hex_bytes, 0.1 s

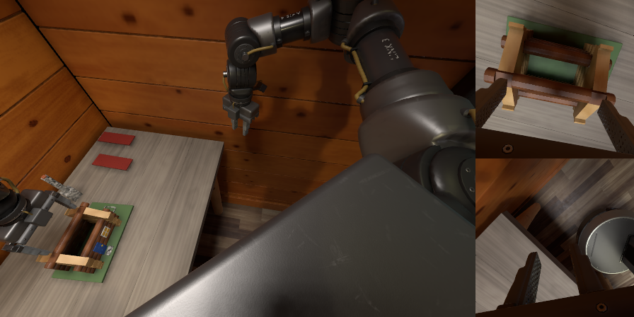R 9 493 475, 0 100 0, 78 0 -62, 36. L -485 529 145, 0 100 0, 9 0 100, 110. Base. Camera 1500, 0 82 57, 100 0 0

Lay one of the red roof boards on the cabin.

800800800800800800ACC83382578F800800800000800800800
